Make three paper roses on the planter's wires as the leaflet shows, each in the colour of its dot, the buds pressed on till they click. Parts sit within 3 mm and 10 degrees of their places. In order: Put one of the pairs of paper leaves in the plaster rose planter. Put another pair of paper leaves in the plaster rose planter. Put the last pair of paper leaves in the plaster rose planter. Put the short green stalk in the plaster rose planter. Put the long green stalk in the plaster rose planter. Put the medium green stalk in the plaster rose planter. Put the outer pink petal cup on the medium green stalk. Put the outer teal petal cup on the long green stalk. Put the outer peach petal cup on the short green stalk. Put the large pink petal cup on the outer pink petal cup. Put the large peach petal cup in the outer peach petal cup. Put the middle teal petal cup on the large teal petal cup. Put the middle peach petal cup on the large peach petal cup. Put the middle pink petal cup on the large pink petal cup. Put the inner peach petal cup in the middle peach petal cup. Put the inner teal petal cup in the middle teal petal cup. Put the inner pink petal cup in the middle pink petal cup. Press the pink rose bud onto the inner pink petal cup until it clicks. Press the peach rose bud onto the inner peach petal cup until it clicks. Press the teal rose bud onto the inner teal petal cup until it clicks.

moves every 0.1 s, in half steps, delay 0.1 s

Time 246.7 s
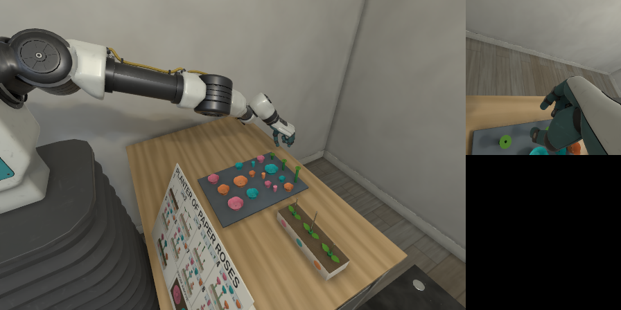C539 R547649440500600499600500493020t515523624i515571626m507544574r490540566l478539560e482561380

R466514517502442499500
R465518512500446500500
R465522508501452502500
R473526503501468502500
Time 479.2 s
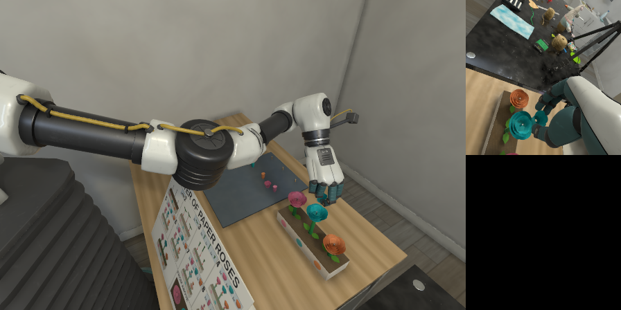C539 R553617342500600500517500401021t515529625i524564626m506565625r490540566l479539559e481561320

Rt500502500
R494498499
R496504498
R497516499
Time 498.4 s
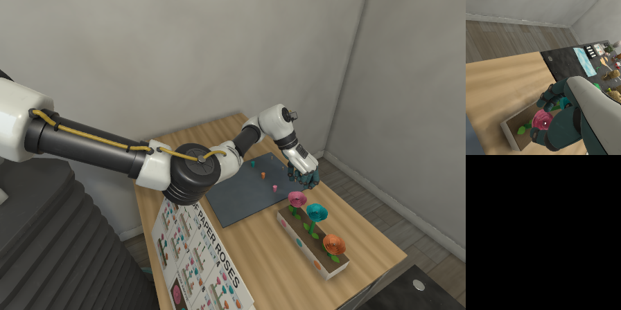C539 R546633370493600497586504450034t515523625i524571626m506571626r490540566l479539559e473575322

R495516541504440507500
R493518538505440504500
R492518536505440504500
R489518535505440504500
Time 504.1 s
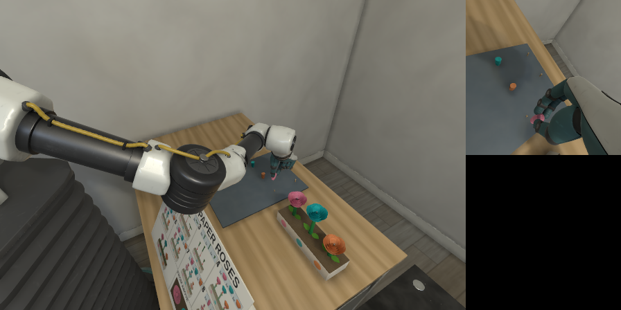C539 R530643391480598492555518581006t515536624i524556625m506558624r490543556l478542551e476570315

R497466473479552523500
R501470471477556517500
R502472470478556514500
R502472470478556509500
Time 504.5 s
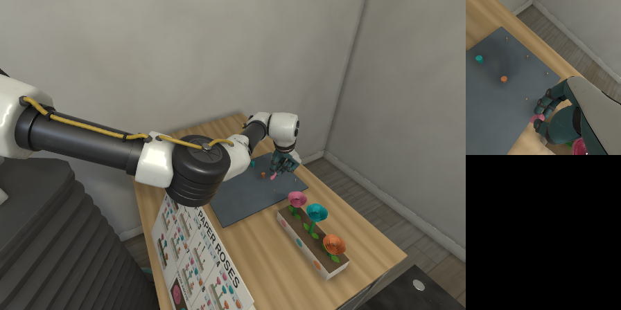C539 R530637386461592489577538551006t515537623i524556625m506558624r490543556l478542551e479565315

R507474470478558507500
R509476469479558501500
R510476470482558497500
R511474469481558493500
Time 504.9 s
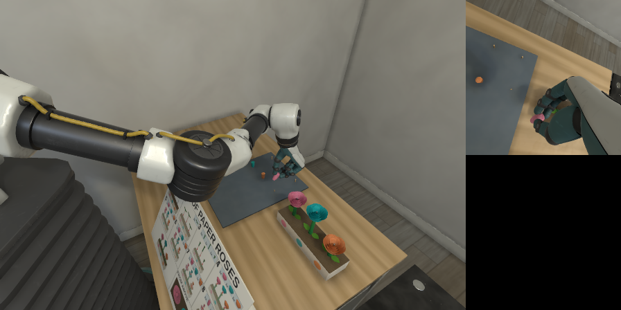C539 R531633380455589494588546510006t515537623i524556625m506558624r490543556l478542551e479564317

R511474469482556490500
R513476468483556487500
R513476468483556485500
R515474467484556482500
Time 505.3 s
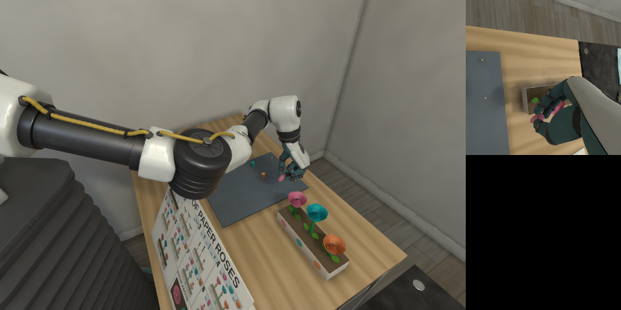C539 R535629374459591500588539473006t515537623i524556625m506558624r490543556l478542551e480564318

R515472467484554479500
R514472465487554475500
R512472466488554474500
R512472466488550474500
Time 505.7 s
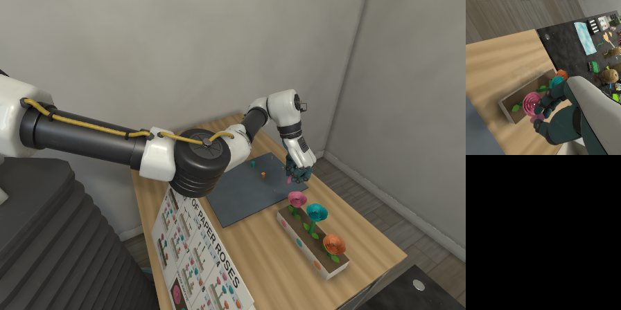C539 R540623367477597504571520432006t515537623i524556625m506558624r490543556l478542551e479565320

R510472468489548471500
R507476474491538475500
R504482481493528481500
R501492487497518488500
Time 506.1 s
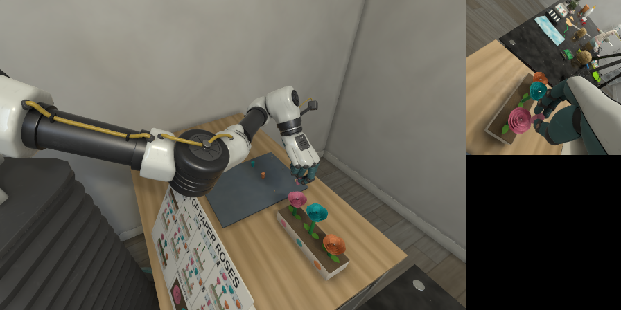C539 R543619361495600501548503413006t515537623i524556625m506558624r490543556l478542551e478567321

R497500492498510494500
R497502495
R496502498
R496500498499500498500
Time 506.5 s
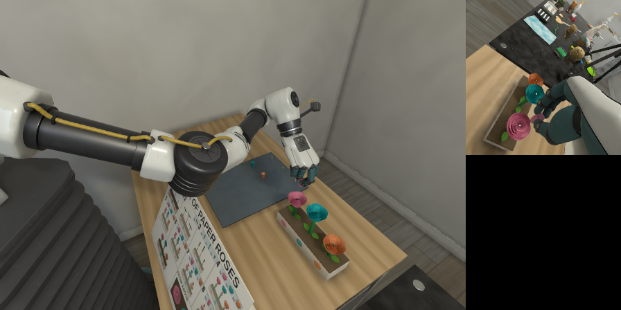C539 R544620360500600500542500409006t515537623i524556625m506558624r490543556l478542551e477568322

hold
hold
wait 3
R497498499
hold
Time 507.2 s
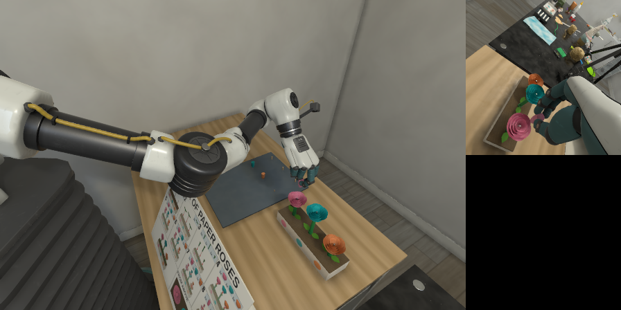C539 R544620360500600500542500409006t515537623i524556625m506558624r490543556l478542551e477569323

hold
hold
R494504499497500499500
R494516499494500499500
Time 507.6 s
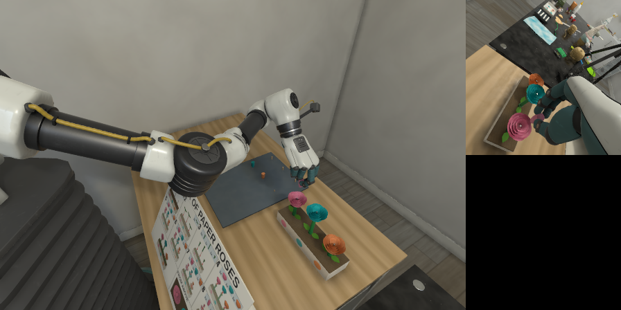C539 R544620360500600499542499409006t515537623i524556625m506558624r490543556l478542551e477569323

R494534502493500497500
R495546503491500496500
R494548502
R494540502
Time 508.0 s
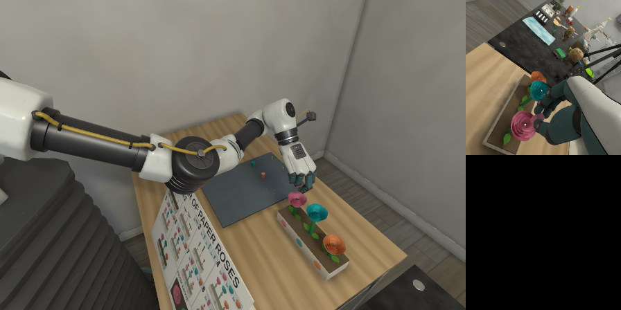C539 R543629360501600494542494410006t515537623i524556625m506558624r490543556l478542551e472576329

R496524498
R496512498
R496502498
R496502498
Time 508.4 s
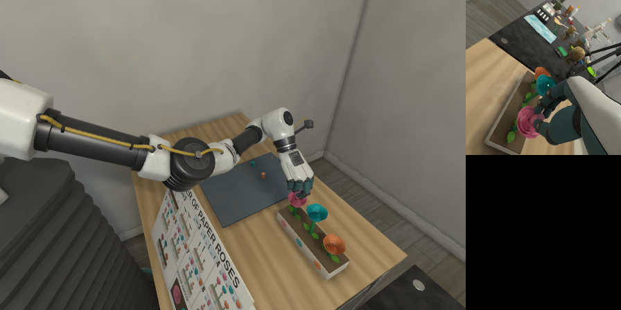C539 R543634360502600494542493410006t515537623i524556625m506558624r490543556l478542551e469579333

R496502498
R496502498
hold
R496502498
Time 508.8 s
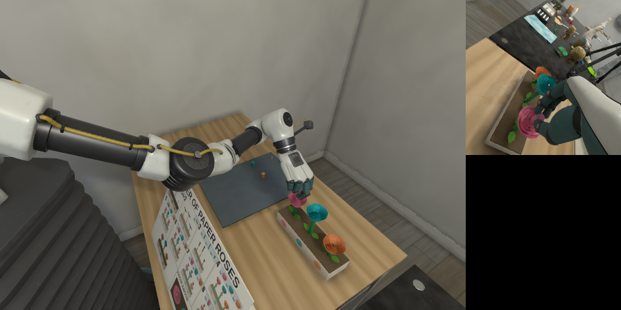C539 R543635360502600494542493410006t515537623i524556625m506558624r490543556l478542551e469579334

hold
hold
hold
R494494499
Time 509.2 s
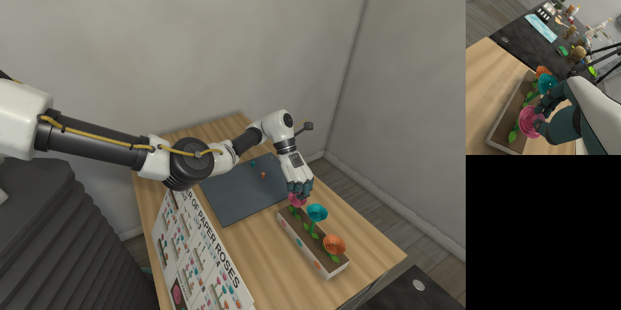C539 R544636360502600494542494410006t515537623i524556625m506558624r490543556l478542551e469579334

R494496499
R496500498
R496504498
R496506498
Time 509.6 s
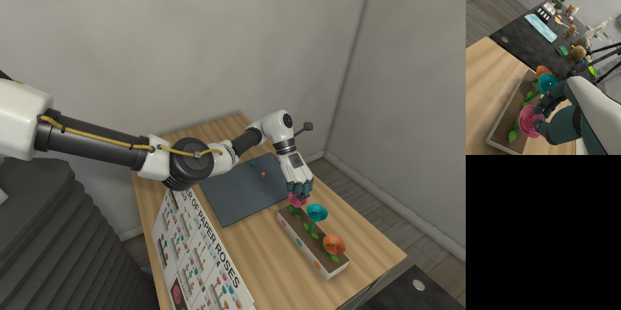C539 R543636360502600494542494410006t515537623i524556625m506558624r490543556l478542551e469579334

R496506498
R496510498
R496510498
hold
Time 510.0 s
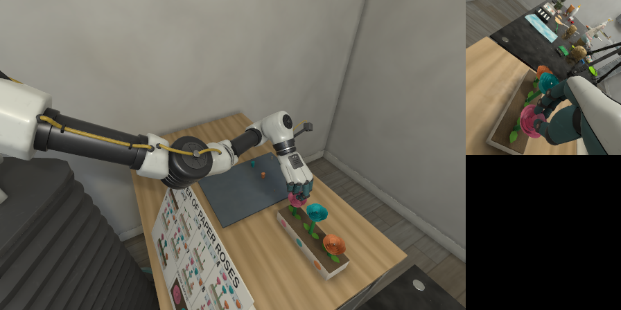C539 R544637360502600494542493410006t515537623i524556625m506558624r490543556l478542551e468579336

hold
R494504499
R494500499
R495496496
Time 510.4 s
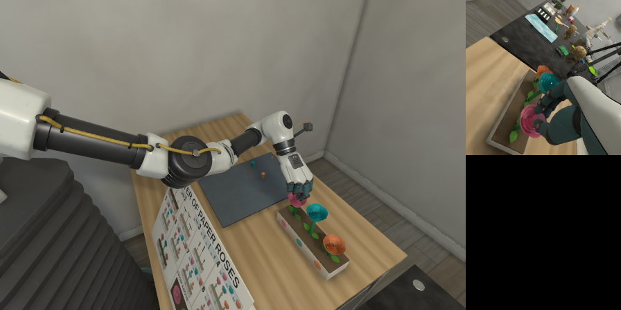C539 R544636361502600494542493410006t515537623i524556625m506558624r490543556l478542551e468579336

R495492496
hold
R496492498
hold
